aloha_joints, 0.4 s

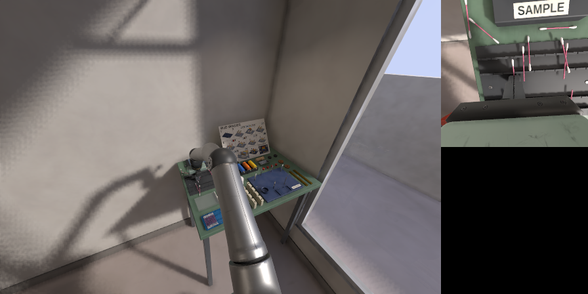R joints 11 58 14 67 -15 46 4, 736 -43 20, 18 0 -98, 1 -100 0, 1. Torso joints 535. Base. Camera 14 113 719, 77 -35 -53, -41 -91 0
[0.198, 1.007, 0.246, 1.178, -0.269, 0.808, 0.073, 0.01, 0.535, 0.000, 0.000, 0.000]

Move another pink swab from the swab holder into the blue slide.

[0.228, 0.866, 0.251, 1.378, -0.254, 0.775, 0.078, 0.00, 0.535, 0.000, 0.000, 0.000]
